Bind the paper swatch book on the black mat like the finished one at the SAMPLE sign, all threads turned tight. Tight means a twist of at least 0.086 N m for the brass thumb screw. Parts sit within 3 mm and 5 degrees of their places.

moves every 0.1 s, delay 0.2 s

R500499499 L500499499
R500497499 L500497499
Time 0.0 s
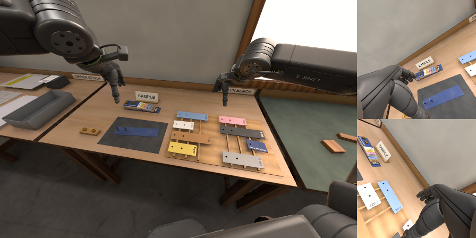C545 R540568353500600500482500598081t513490603i518589604m503590605r489590602l476588586e607528288 L451549333500600500518500402081t513510603i518411604m503410605r489410602l476412586e399500258

R500492499e499492501 L500492499e500493501
R499484499e499484501 L499484498e500485501
R499475498e499476501 L499475498e500477501
R499468498e499472501 L499469498e500473500
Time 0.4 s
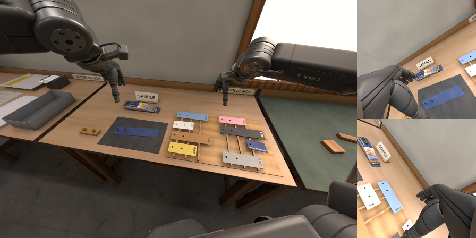C545 R540568353500600500482500598081t513490603i518589604m503590605r489590602l476588586e607528287 L451548333500600500518500402081t513510603i518411604m503410605r489410602l476412586e399500258

R500467498e499471501 L500468498e501472501
R500468499e499471501 L500469499e501472501
R500470499e499472501 L500470499e501473501
R499472499e499473501 L499472499e500474501
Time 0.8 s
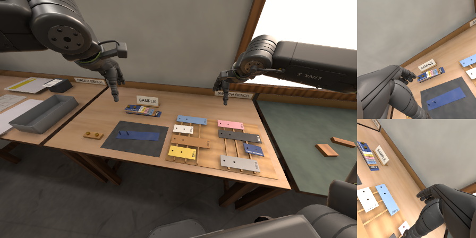C545 R540567353500600500482500598081t513490603i518589604m503590605r489590602l476588586e607527287 L451547333500600500518500402081t513510603i518411604m503410605r489410602l476412586e399499257

R499473499e499473501 L499473499e500474501
R499474499e499474501 L499474499e500474501
R500475499e499474501 L500475499e500474501
R500475498e500474501 L500475498e500474501
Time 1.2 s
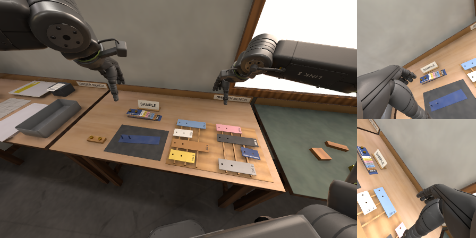C545 R540566353500600500482500598081t513490603i518589604m503590605r489590602l476588586e607527287 L451547333500600500518500402081t513510603i518411604m503410605r489410602l476412586e399499257

R500479498e500475501 L500479498e500475502
R499485498e500481501 L499485498e500481502
hold
hold
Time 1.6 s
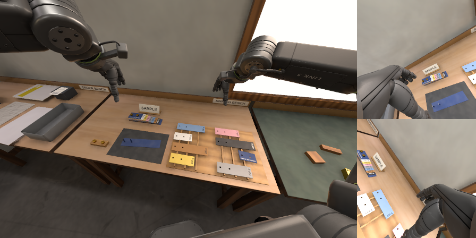C545 R540568353500600500482500598081t513490603i518589604m503590605r489590602l476588586e607528287 L451549333500600500518500402081t513510603i518411604m503410605r489410602l476412586e399500258

hold
L500499499
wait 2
B501503498
R500499499 B502512491
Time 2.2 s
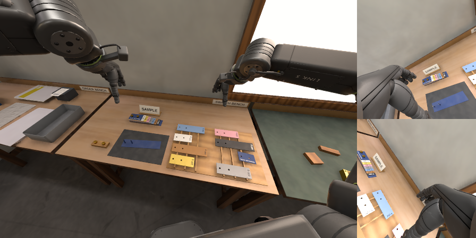C545 R540568353500600500482500598081t513490603i518589604m503590605r489590602l476588586e607528287 L451549333500600500518500402081t513510603i518411604m503410605r489410602l476412586e399500257

B505525482
B508537472
B510548464
B512556458
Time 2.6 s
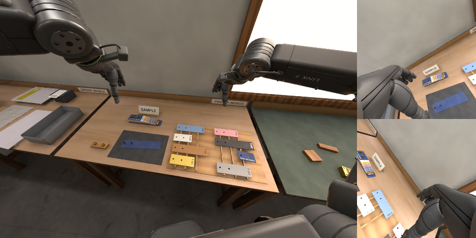C545 R539569353499600500482500598081t513490603i518589604m503590605r489590602l476588586e603527287 L451549333499600500518500402081t513510603i518411604m503410605r489410602l476412586e395500259

B513562455
B514564453
B514563453
B514559456
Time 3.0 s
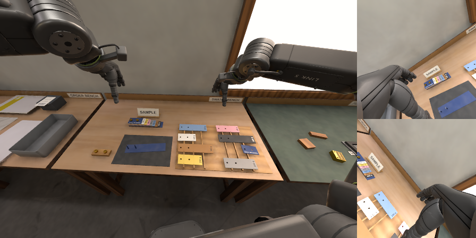C545 R540568353500600500482500598081t513490603i518589604m503590605r489590602l476588586e605528286 L451549333500600500518500402081t513510603i518411604m503410605r489410602l476412586e397500260

B512552461
B509543467
B507532476
B504520485
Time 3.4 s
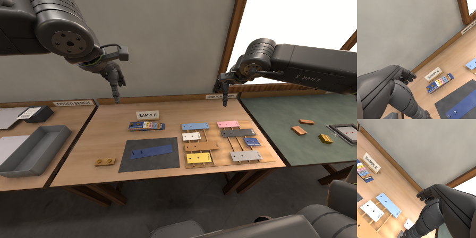C545 R540568353500600500482500598081t513490603i518589604m503590605r489590602l476588586e608528288 L452549333500600500518500402081t513510603i518411604m503410605r489410602l476412586e400500258

hold
hold
hold
hold
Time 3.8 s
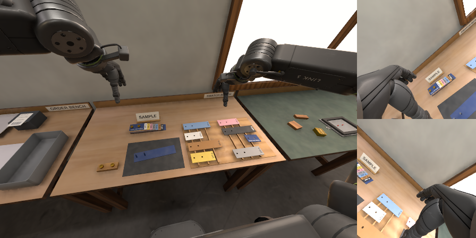C545 R541568353500600500482500598081t513490603i518589604m503590605r489590602l476588586e609528287 L452549333500600500518500402081t513510603i518411604m503410605r489410602l476412586e401499258

hold
hold
hold
hold
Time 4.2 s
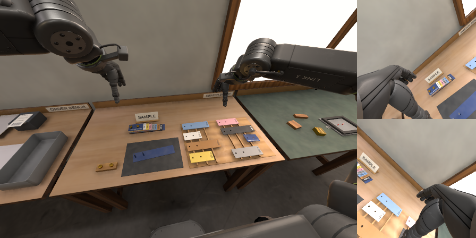C545 R540568353500600500482500598081t513490603i518589604m503590605r489590602l476588586e607528287 L451549333500600500518500402081t513510603i518411604m503410605r489410602l476412586e399500258

hold
hold
R498500498499501502500
R493503497496502507500
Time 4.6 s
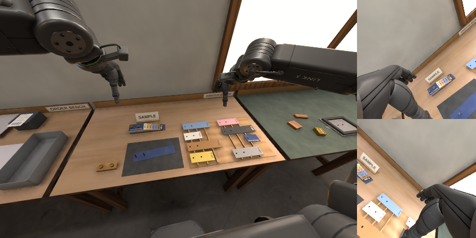C545 R540568353500600500482500598081t513490603i518589604m503590605r489590602l476588586e607528287 L451549333500600500518500402081t513510603i518411604m503410605r489410602l476412586e399500258

R488505494492505513500
R482507492487508520500
R476506491482512528500e500505503
R471504490477517535500e500507503
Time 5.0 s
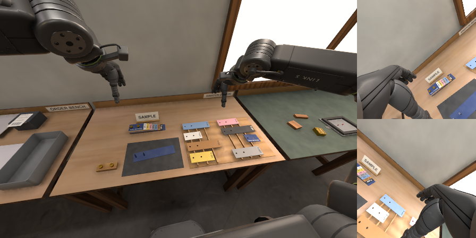C545 R537570352490599494485505599081t513490603i518589604m503590605r489590602l476588586e608529288 L451549333500600500518500402081t513510603i518411604m503410605r489410602l476412586e400500258

R467499492471522541500e500509504
R465492496466527547500e501512504
R466483503461532552500e501513504
R472475514455538556500e502516504
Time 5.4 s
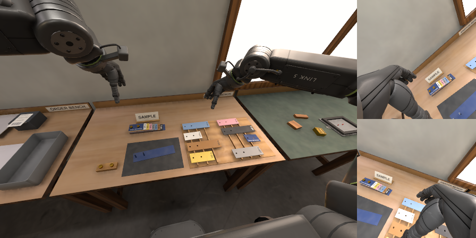C545 R528571349455586477497525597081t513490603i518589604m503590605r489590602l476588586e608531289 L451549333500600500518500402081t513510603i518411604m503410605r489410602l476412586e399500258

R482468527449543560500e502518504
R496465542444547562500e503517502
R514467557440551564500e503519502
R534476569436553566500e503519501
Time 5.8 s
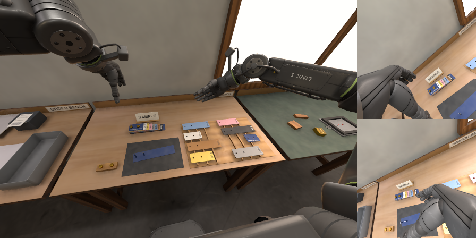C545 R516562353407527477503570571081t513490603i518589604m503590605r489590602l476588586e608536290 L451549333500600500518500402081t513510603i518411604m503410605r489410602l476412586e399500257

R555491576433555567500e502519502
R574510577431556569500e503519500
R588531571431556569500e503518499
R597551559432557570500
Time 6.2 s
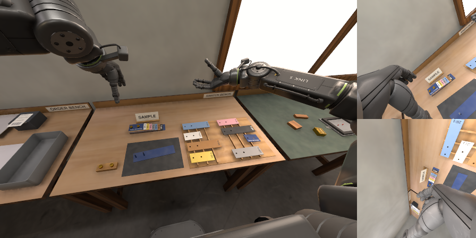C545 R528551380427457553455589509081t513490603i518589604m503590605r489590602l476588586e609543290 L451549333500600500518500402081t513510603i518411604m503410605r489410602l476412586e399500257

R599569542435556569500
R595581523438556568500
R586587504442555565500
R574588487446554561500e503515497 Le501499501
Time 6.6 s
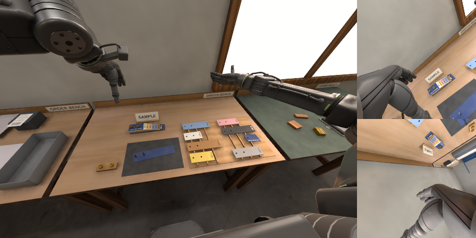C545 R562569402507497600405530507081t513490603i518589604m503590605r489590602l476588586e611549289 L451549333500600500518500402081t513510603i518411604m503410605r489410602l476412586e399500257

R560583474451551557500
R546575466456548552500
R533564463461544546500
R522553463466539539500
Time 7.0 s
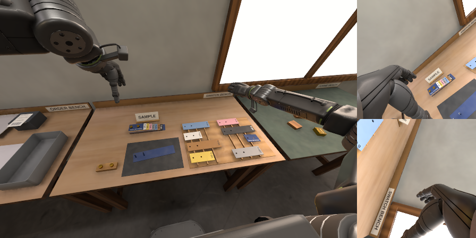C545 R588602397535571561423484562081t513490603i518589604m503590605r489590602l476588586e612554287 L451549333500600500518500402081t513510603i518411604m503410605r489410602l476412586e399499257

R514542466471534533500
R509531471477528527500
R505521477482522521500
R502514483488515515500
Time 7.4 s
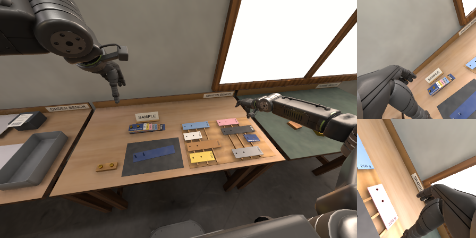C545 R595621384512598515467490594081t513490603i518589604m503590605r489590602l476588586e612557286 L451549333500600500518500402081t513510603i518411604m503410605r489410602l476412586e399499257

R500507489493509508500
hold
R499499498499501501500
R499499499
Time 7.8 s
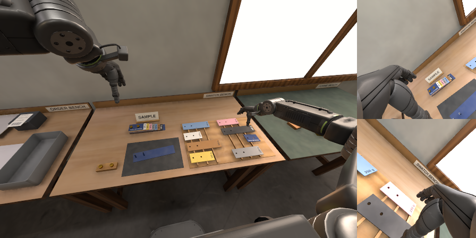C545 R596626378496600500485499599081t513490603i518589604m503590605r489590602l476588586e613557286 L451549333500600500518500402081t513510603i518411604m503410605r489410602l476412586e399499257

hold
hold
hold
hold
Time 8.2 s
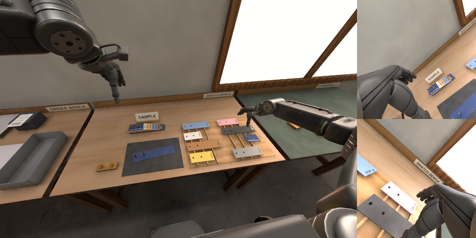C545 R596626378496600499485500599081t513490603i518589604m503590605r489590602l476588586e613558286 L451549333500600500518500402081t513510603i518411604m503410605r489410602l476412586e399499257

R499498498
R498497498
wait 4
Lm500502500
Li498500500m500517498r500511501l500503502
Li496500500m500540486r500539494l501520506
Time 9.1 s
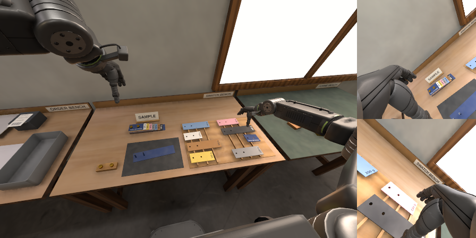C545 R596626378496600499485500599081t513490603i518589604m503590605r489590602l476588586e613557286 L451549333500600500518500402081t513510603i518411604m503411605r489410602l476412586e399499257

Li496500500m501548466r501552474l505547495
Li497500500m502535461r502543458l506552471
Lm502515470r502521460l504535461
Lr501504477l501510468
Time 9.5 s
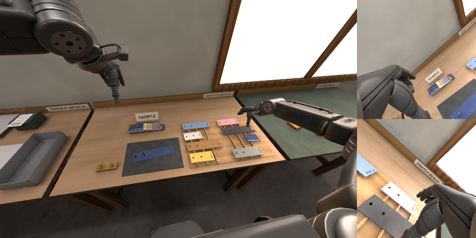C545 R596626378496600499485500599081t513490603i518589604m503590605r489590602l476588586e613557286 L451549333500600500518500402064t513510603i514411604m504456584r490455589l479446589e399499257

Lr501500491l500500486
Rt500501500i500499500m500499500r500499500l500499500 Lt500499500i500501500r500500497l501499495
R499506498t500506501i500494501m500493500r500493500l500495503 L496506497500501500500t500494501i500506501
R499516498t500511501i500488501m500488500r500488500l500492504 L491516495500503500500t500488501i500511501
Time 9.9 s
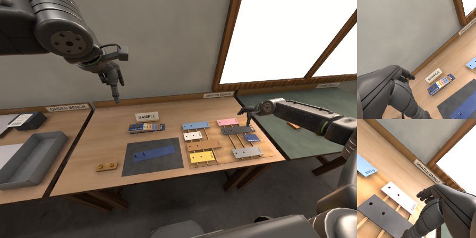C545 R596626378496600499485500599081t513490603i518589604m503590605r489590602l476588586e613557286 L451549333500600500518500402060t513510603i513412604m505463563r492466556l482468551e399499257

R499530498t500508501i500493501m500489500r500489500 L484530492500506500500t500485501i500515501
R499539498500500499500t500506500i500495500m500495500r500495500l500497502 L478541489500509500500t500487500i500514500
R499539499t500503500i500499500r500498500l500497501 L474550487500511500500t500488500i500513500
R499532499t500512501i500494501m500498500r500499500 L471555486500512500500t500487500i500512500e463543491
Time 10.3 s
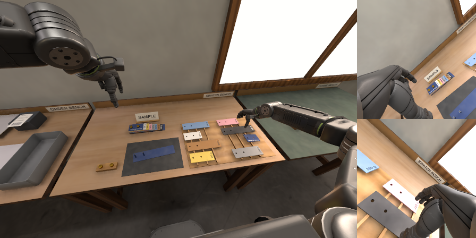C545 R596634378496600499485500599067t513500605i518579606m503578605r490578602l476580590e611560288 L447557331500600500512500401038t513496605i513427605m505463562r492466556l482467550e394504256

R499520498t500501500i500498500m500499500 L471557485500513499500t500494500i500505500e463550490
Rt500509500i500496500m500497500 L471558485500513499500t500501500i499500500e463556487
Rt500496499i500501499m500499500l500503499 L471557485500513500500t500499500i500503500e467557484
R499499499 L471557485500512500500t500497500i500504500e472554480
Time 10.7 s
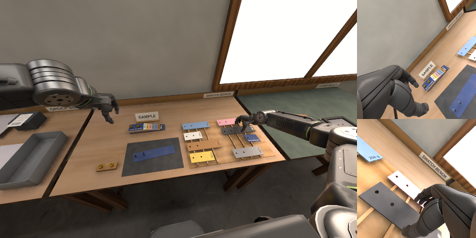C545 R596643378496600499485500599058t513505605i518575606m503577605r490577602l477575592e609564289 L438576326500600500497500400024t513487605i513436605m505463562r492466556l482467550e381520252

Rm500501500 L470557485500512500500i500505500e477551476
Rt500497500 L471557485500512500500t500495500e482545475
L471557485500512500500t500492499i500508499m500500499r500500499l500500499e485542473
L470557485500512500500t499500500i499500500m499500500l500500499
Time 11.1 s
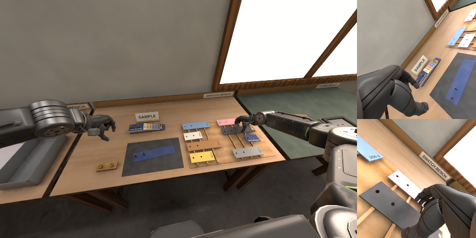C545 R596643378496600499485500599061t513503604i518576605m503577605r490577602l477578591e609564290 L428596322500600500482500402020t513484605i513440605m506463562r492466556l482467550e373538245

L470556485501511500500t500499500i500499500l500499500
L469553485501510500500m500500501l500500501
L470548485500507500500r500500501
Re499502501 L470543485500504500500e498517484
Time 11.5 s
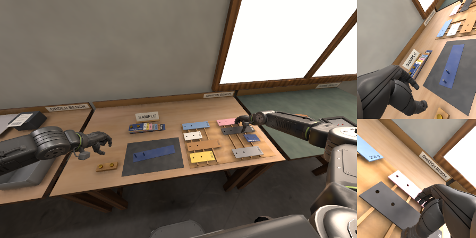C545 R596643378497600499485500599062t513502604i518576605m503577605r490577602l477578590e609564290 L418616317500600500469500405017t513481604i513441605m505463562r492466555l482467550e370549236

Re498498503 L475535487e498515487
L480526489e499511490
L487515493e500506495
L494507496
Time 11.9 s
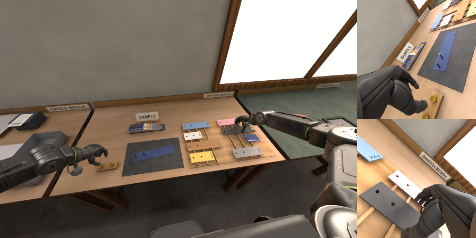C545 R596643378497600499485500599062t513502604i518576605m503577605r490577602l477578590e609564290 L409629313501600500466500406017t513481604i513440605m505463563r492466556l482467551e369554231

hold
L500500499
hold
hold
hold
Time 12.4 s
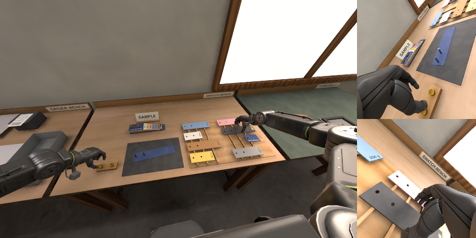C545 R596643378497600499485500599062t513502604i518576605m503577605r490577602l477578590e609564290 L408631312500600500466500406017t513481604i513440605m505463563r492466556l482467551e369554230

hold
L500499499
R501500499
L500499498
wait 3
R499506500
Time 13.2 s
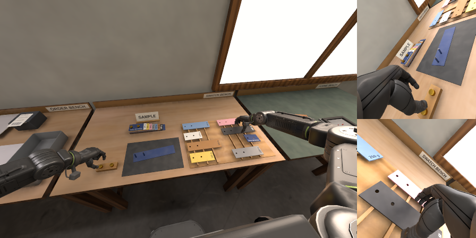C545 R596643378496600499485500599062t513502604i518576605m503577605r490577602l477578590e609564290 L408631312500600500466500406017t513481604i513440605m505463563r492466556l482467551e369554230

R499514500
R499519500
R500518500
R500511499
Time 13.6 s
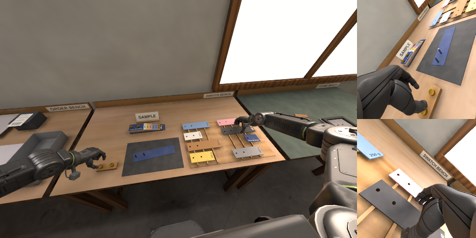C545 R596647378497600499485500599062t513502604i518576605m503577605r490577602l477578590e608566291 L408631312500600500466500406017t513481604i513440605m505463563r492466556l482467551e369554230

hold
hold
Rt500503500i500496500m500497500r500497500l500497501
Rt500505500i500494500m500495500r500495500l500495501
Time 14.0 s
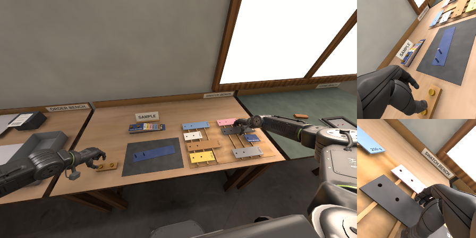C545 R596650378497600499485500599062t513502604i518576605m503577605r490577602l477578590e607568292 L408631312500600500466500406017t513481604i513440605m505463563r492466556l482467551e369554230

Rt500505500i500494500l500496501
Rt500505500i500494500m500495500r500495500l500494500
Rt499500500i500499500m500495500r500495500l500495500
Rm500495500r500495500l500495500
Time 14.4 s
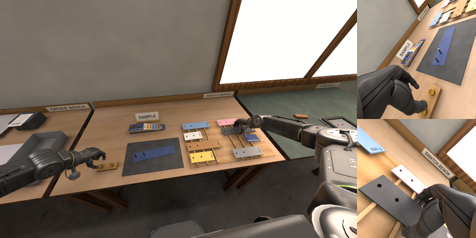C545 R596650378497600499485500599054t513506604i518571605m503572605r490572602l477573592e607568292 L408631312500600500466500406017t513481604i513440605m505463563r492466556l482467551e369554230

Rt500502500i500499500m500500499r500495500l500497500
Rt501506500i500498500m500501500r500500499
hold
Rt500506500i500498500r500499500l500499500
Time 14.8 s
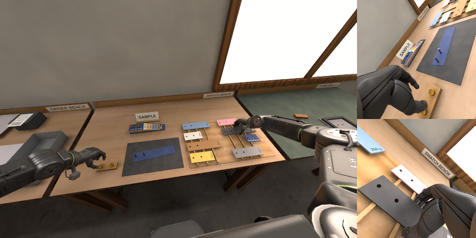C545 R596650378497600499485500599054t513504604i518570605m503570605r490569602l477568592e607568292 L408631312500600500466500406017t513481604i513440605m505463563r492466556l482467551e369554230

Rt499504500m500499500r500499500
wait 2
R499488499i500497500
R496476499
R484468495
R469469489
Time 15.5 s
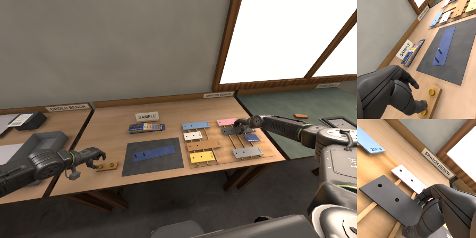C545 R596650378496600499485500599053t513506604i518570605m503571605r489570602l477567592e607568292 L408631312500600500466500406017t513481604i513440605m505463563r492466556l482467551e369554230

R452478484500499501500
R440488481500498501500e502491499
R435496479e497497505
R433499478500498500500
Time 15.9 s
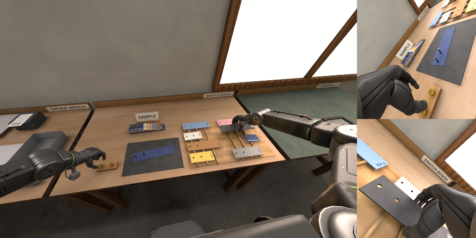C545 R585639375496600500485500599053t512505604i518570605m503571605r489570602l477567592e611561289 L408631312500600500466500406017t513481604i513440605m505463563r492466556l482467551e369554230

R433500478500498501500
R433500478
R432500478500498501500
R433500478e480509520
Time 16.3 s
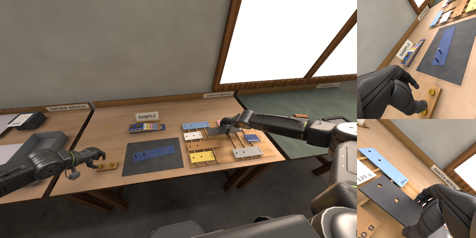C545 R565639369497600499483500598053t512505604i518570605m503571605r489570602l477567592e609561291 L408630312500600500466500406017t513481604i513440605m505463563r492466556l482467551e369554230

R433500479500498500500e476509523
R433500479500498501500e473510524
R433500478500498501500e469511525
R433499478500498501500e465513525
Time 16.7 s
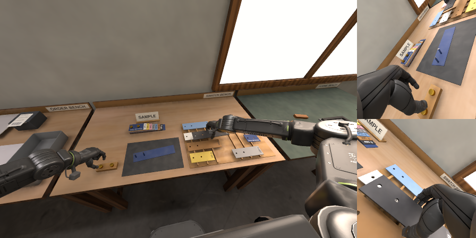C545 R539640361496600499480500598053t512505604i518570605m503571605r489570602l477567592e601566299 L408631312500600500466500406017t513481604i513440605m505463563r492466556l482467551e369554230

R433499478500498501500e461514525
R434500478e457515524
R434500478500498501500e453514523
R434499479500498500500
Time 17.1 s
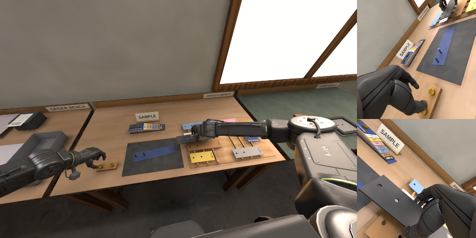C545 R516639354495600499478500598053t512505604i518570605m503571605r489570602l477567592e589570307 L408631312500600500466500406017t513481604i513440605m505463563r492466556l482467551e369554230

R434499479500497500500
R434500478
R434501477500498501500e442512512
R435501478500498501500
